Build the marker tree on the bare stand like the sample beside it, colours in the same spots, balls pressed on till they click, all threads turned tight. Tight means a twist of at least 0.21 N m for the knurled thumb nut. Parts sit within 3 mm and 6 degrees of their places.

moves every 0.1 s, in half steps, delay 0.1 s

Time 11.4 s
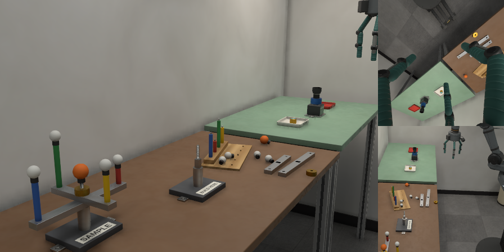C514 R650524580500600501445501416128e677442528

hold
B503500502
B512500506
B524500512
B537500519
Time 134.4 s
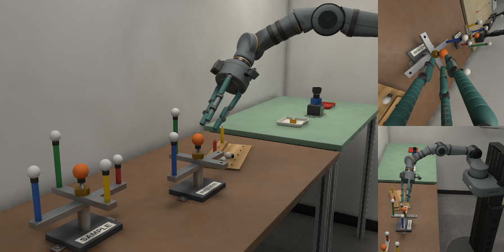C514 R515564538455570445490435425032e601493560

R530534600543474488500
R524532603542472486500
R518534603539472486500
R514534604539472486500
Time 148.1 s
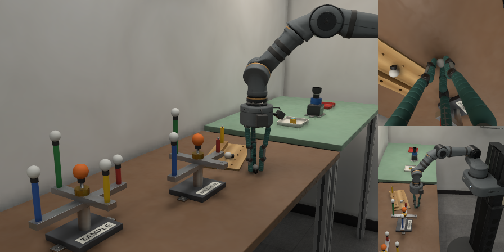C514 R551606561500600500591500458022e596495551

hold
hold
R500498500500500500521
hold
hold
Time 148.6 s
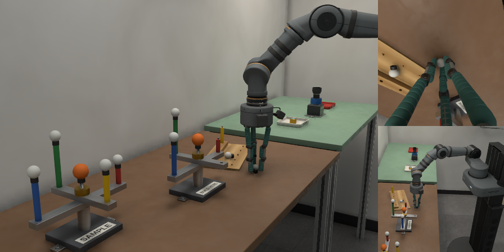C514 R551606561500600500591500458023e596495551

hold
hold
hold
hold
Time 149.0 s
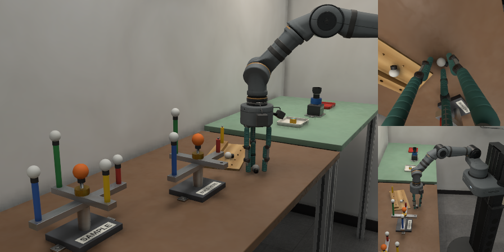C514 R551606561500600500591500458044e596495551

hold
hold
R500482500
R500466500500504500500
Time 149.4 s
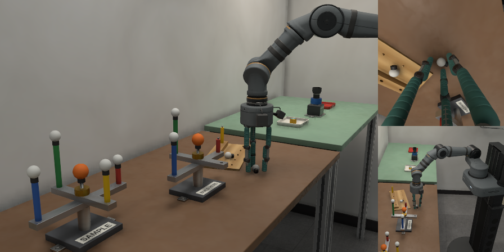C514 R551605561500600500591500458044e596495551

R500468500500520500500
R500480500500540500500
R500486500500560500500
R500486500500572500500e509498498
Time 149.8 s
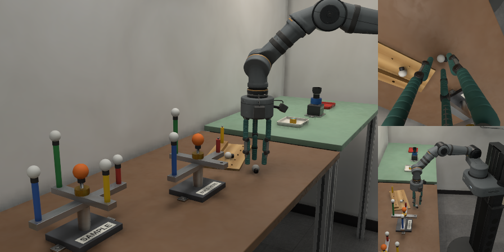C514 R551599561500600500580500440044e598490551

R500484500500574500500e509500498
R500482500500576500500e509498498
R500482500499576499500e506498500
R499484499499578499500
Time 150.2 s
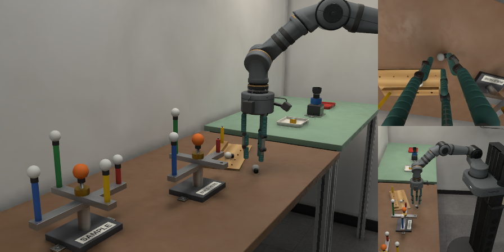C514 R551595561500600500528500404044e600489550

R499484501501576499497e501486499
R500484500501576499500e501482499
R500484500500578500500e503486500
R500486500500576500500e499486501
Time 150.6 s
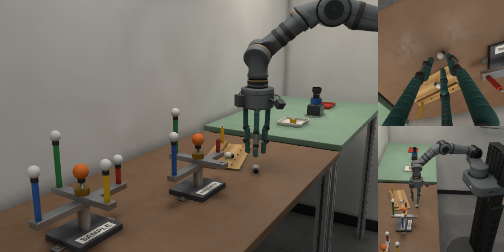C514 R551592561500600500478500403041e600487550

R500488500500578500500
R500496500500578500500
R499504501500578500500
R500514500501574499500e494504500
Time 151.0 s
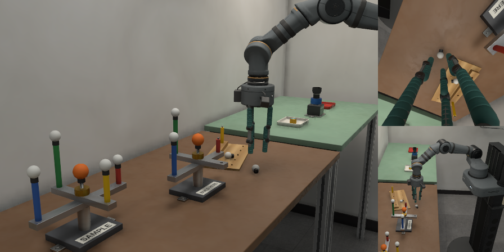C514 R551590561499600500423499437041e601486550

R500516500501568499500
R499514499500558500500
R500512500500542500500
R503512500500526500500
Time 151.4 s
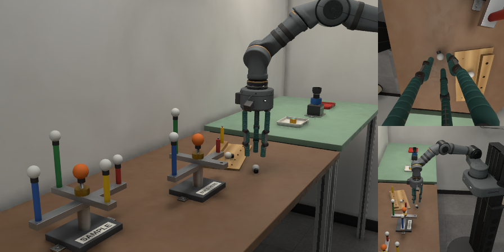C514 R551594561500600500404500473041e600487550

R500512500500512500500
R500510500
hold
hold
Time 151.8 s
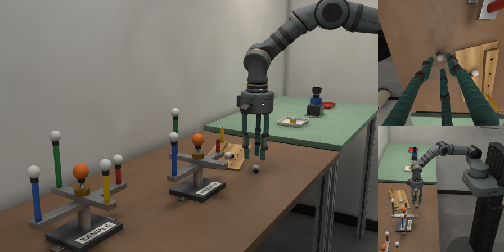C514 R551596561500600500402500481041e600489551

R500500500
hold
R500502500500498500500
R501506501500488500500
R504510502500476500500
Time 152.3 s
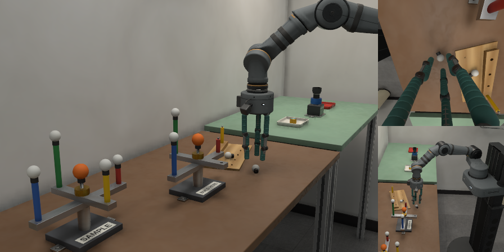C514 R551596561500600500402500479041e599489551

R504514502500470500500
R501518501500472500500
R500528503500482500500
R500538500500492500500
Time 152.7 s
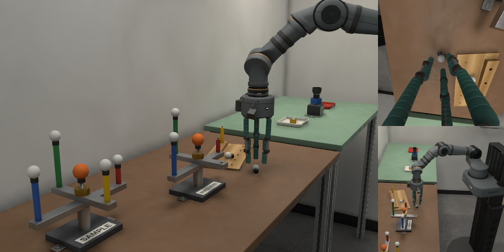C514 R552600561500600500408500460041e599490551

R500534500
R500524500499500501460
R500514500e506516500
hold
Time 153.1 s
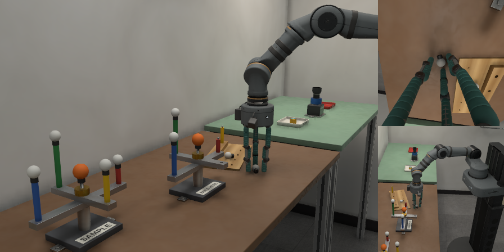C514 R552606561500600499409500458039e597495552

hold
R500502500
hold
hold
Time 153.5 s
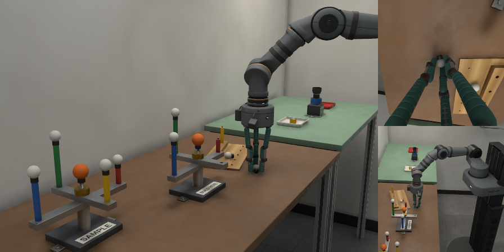C514 R552606561500600499409500458024e598496552

hold
hold
R499480501511496503500e506472483
R494456503525490510500e513450461
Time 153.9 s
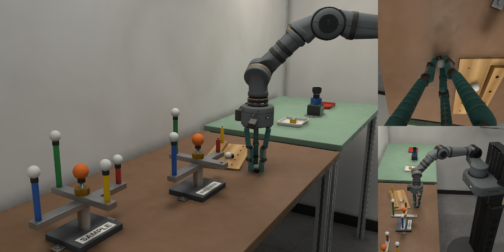C514 R552606561500600500409500458022e598496552

R483434496540484515500e517432436
R472422487554480518500e514438411
R457418480564476517500e509456397
R443416476570476517500e490482395
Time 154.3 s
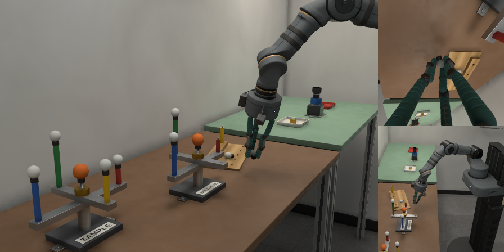C514 R548591560486594531415505447022e602484539

R439420475574478516500e475500398
R433418472576478515500e453514402
R431422469574480513500e435534405
R432430467573484512500
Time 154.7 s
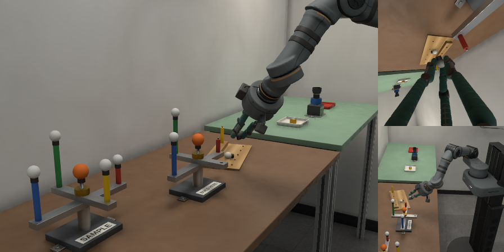C514 R535574554469565570424526441022e597482518

R436446466565488509500
R448466469555492507500
R467494479541496506500
R482514489528498504500
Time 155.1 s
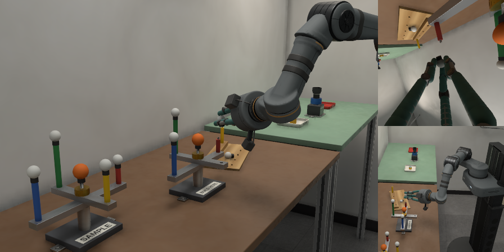C514 R522565547460528587426546451022e584495503

R493520495
R499516499503498500500
R501510501
hold
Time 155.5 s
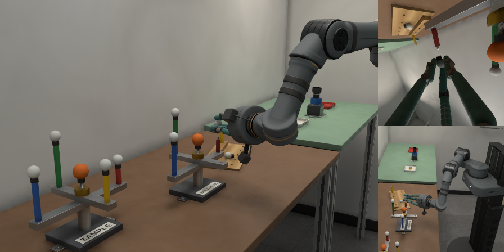C514 R521568546459520589426549455022e580505499

hold
hold
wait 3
R500502497
R500506497
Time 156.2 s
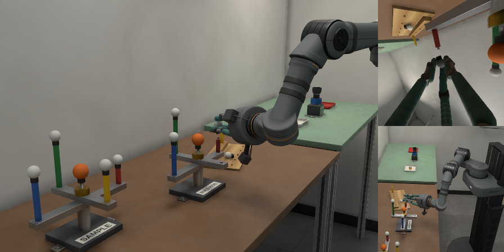C514 R521569546459520589426549455022e580506499

R500508497501500501500
R500510497
R500510494
R500510494
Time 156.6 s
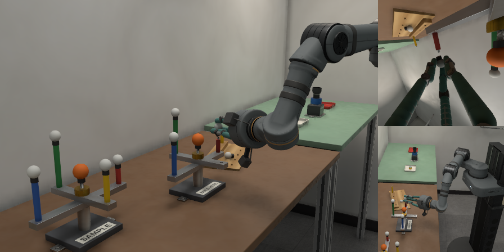C514 R521571546459519589425549455022e580508498

R500510497
R500510500
R500510500
R500512500499500501500
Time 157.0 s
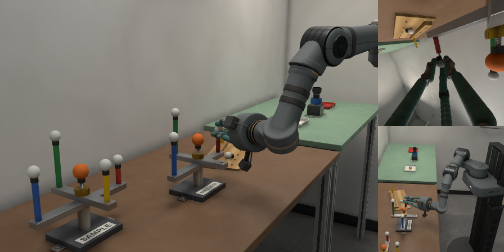C514 R521573545459519589425549455022e579510498

R500514500
R499520501
R499524501
R496502501499500499500
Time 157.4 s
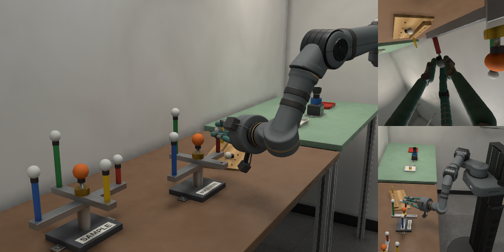C514 R521573545459517590424547456022e579511497

R496502501497500494500
hold
R504504502499500499500
hold
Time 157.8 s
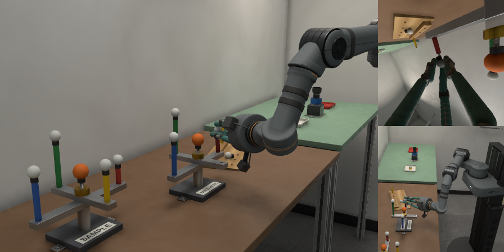C514 R521573545459519589425548455022e579510497

hold
R500496500497500497500
R500488500
R500486500
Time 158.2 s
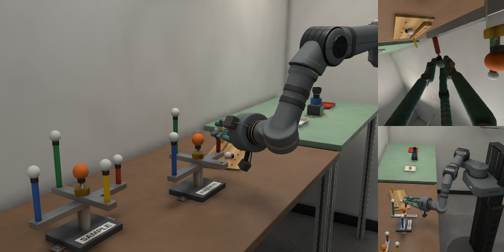C514 R521572545459520589425548455022e579509497

hold
R500498500
hold
hold
hold
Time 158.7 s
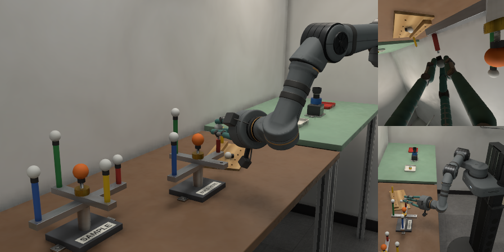C514 R521571545459520589425548455022e580507498

hold
hold
R500502500501500504500
R500504500498500510500
R500506500497500514500
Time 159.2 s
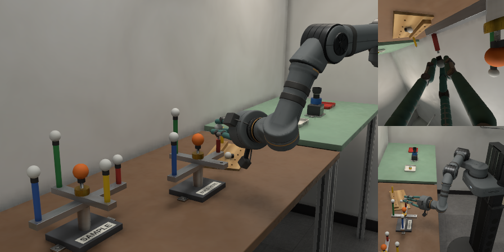C514 R521571545459519589424547455022e580508498

R501506501496500517500
R501506501498500513500
R500508500
R500512500
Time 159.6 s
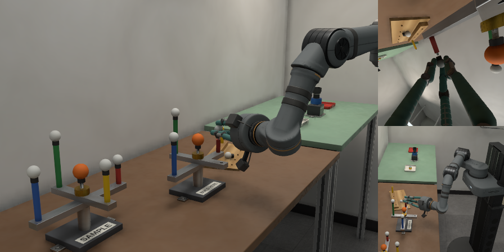C514 R521572545457517589420538454022e580511498

R500512500
R500510500
R500510500
R500512500
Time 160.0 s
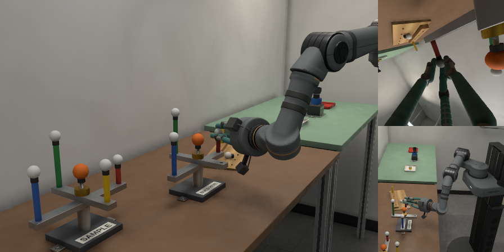C514 R521574545457517589420538454022e580513498

R500516500
R499520501
R499524501
R496502501500500500500
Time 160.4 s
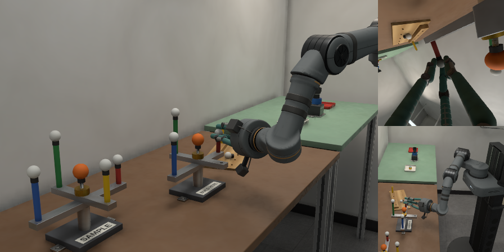C514 R521575545457515589419537455022e580515497

R497502503497500497500
R497504503
hold
hold
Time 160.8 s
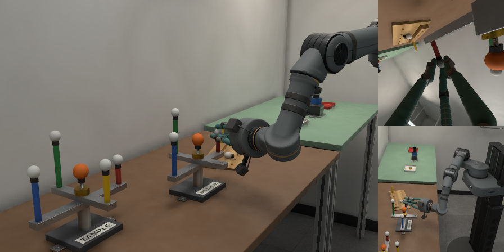C514 R521575545457516589419538455022e580514497

hold
R499504501499498499500
hold
R500504503499500499521
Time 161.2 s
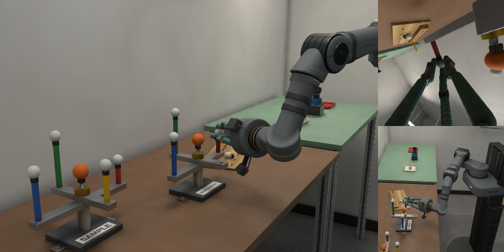C514 R521575545457516589420538454022e580514497

R499502501
hold
hold
hold
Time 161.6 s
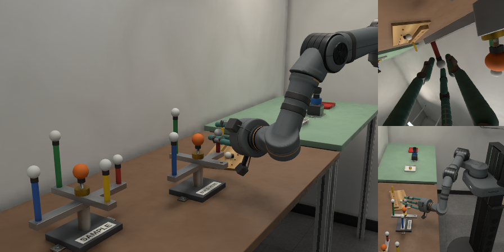C514 R521575545457517589420538454044e580513498

hold
R500500500
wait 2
R506486492
R509470481
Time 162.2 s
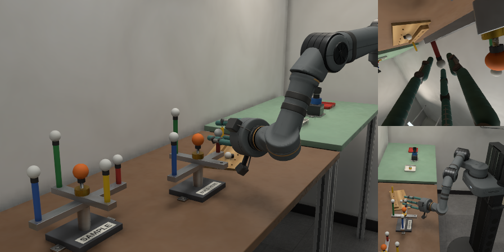C514 R521575545457517589420538454044e580513498

R513460472
R515454475499502499500
R521450500491510487500
R526452531481520474495
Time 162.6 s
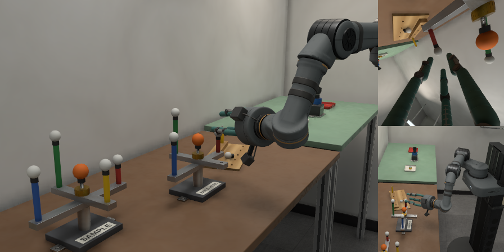C514 R524565540458519589420539454044e582505495

R521472567476524468500
R516494591475526466500
R511506601473524468500
R507510599472522472500
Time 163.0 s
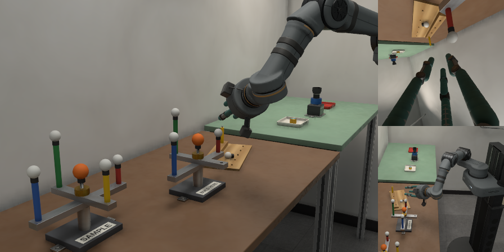C514 R529561556482542589423550460039e581489506

R508514601471520478500
R507518599470518482500e485488593
R504520596467514487500
R504520599465512491500
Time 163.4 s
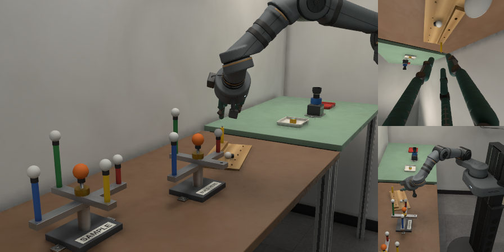C514 R530564577503563578426554459039e576483525

R503522598462510497500
R500524595459508502500
R500524595453508508500
R502526593451506512500
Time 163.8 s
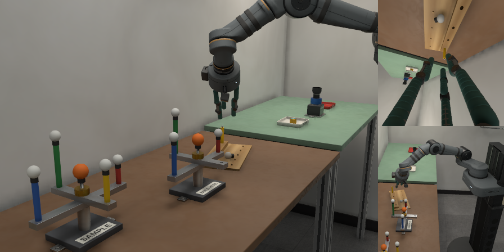C514 R531569599510583555423542451039e576481547

R499526591453504516500
R496526585454504518500
R495526572460504518500
R496528558464504517500
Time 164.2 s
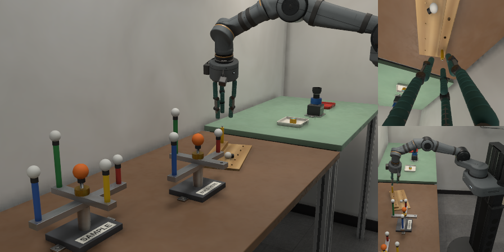C514 R531574618501597523418514445039e578484570

R499528534474502513500
R499526517485500508500
R500520506
R499512501
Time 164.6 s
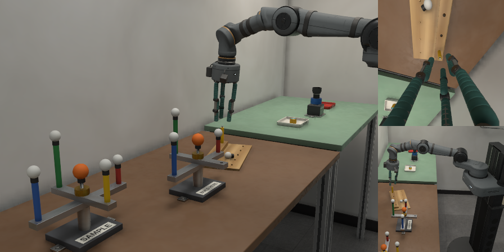C514 R531580625494600506417498445039e579494582

R500506500
hold
hold
hold
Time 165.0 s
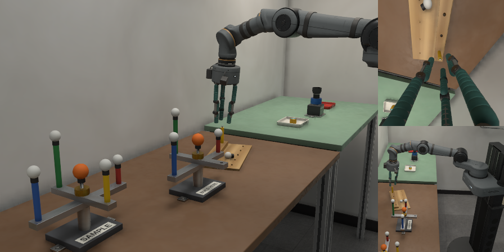C514 R531581625494600507417499445039e579495583

R503516500497500500500
R504534502496500498500
R503548503
R500554500
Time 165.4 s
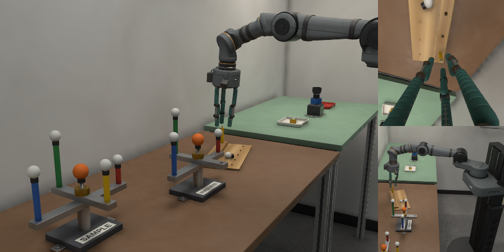C514 R532586625495600505417498445039e579498583

R500550500
R500542500
R500532500
R499522501500500500461
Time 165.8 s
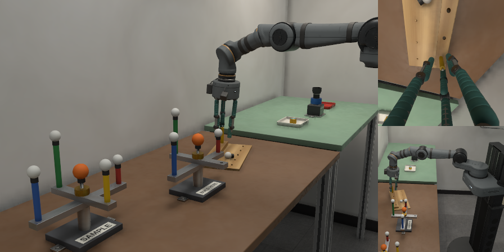C514 R532596625495600505417498445039e578506583

R499510501
R500506500
hold
hold
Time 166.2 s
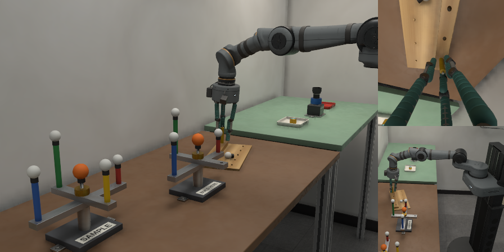C514 R532599625495600504417498445018e577509583

hold
hold
hold
hold
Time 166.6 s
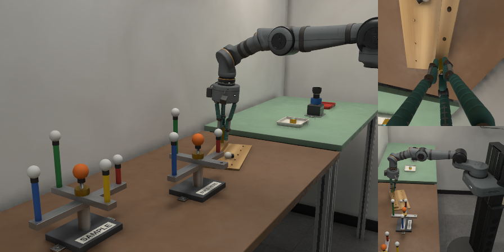C514 R532599625495600505417498445012e577509583

R501482499e507484502
R503464494e511466503
R512456481
R517460460
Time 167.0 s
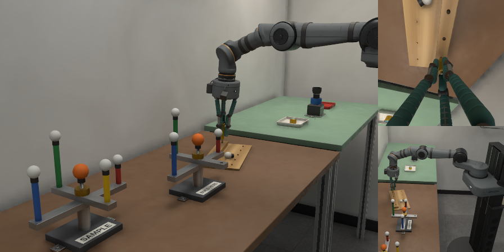C514 R532593625495600505417498445011e578506583

R521466434499500499500
R524468410
R520470398497500497500e526440452
R515472394
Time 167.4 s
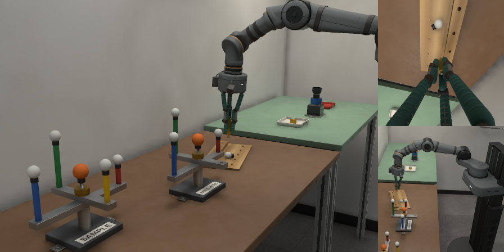C514 R537585606495600505417499445011e586486575

R509474394496500496500
R505476395
R500476394
R498476394497500497500
